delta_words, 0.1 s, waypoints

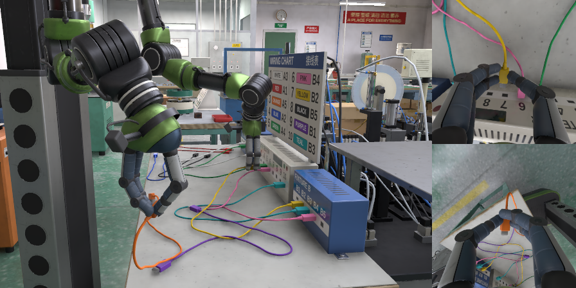R -94 211 519, -1 100 1, -93 -1 37, 1, tips 0 -10 143, 12 1 142, -12 16 147. L 108 304 1080, 0 99 -10, -6 10 99, 9, tips 0 13 144, 12 -13 146, -12 -13 146. Base. Camera 383, 0 22 98, 100 0 0

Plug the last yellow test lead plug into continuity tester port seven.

R left 1 tipaway 0 close 1t500515493i500496498m500480491 L right 2 down 6 away 5 tipaway 0 close 9t500475487i500522489m500522489 B500500500
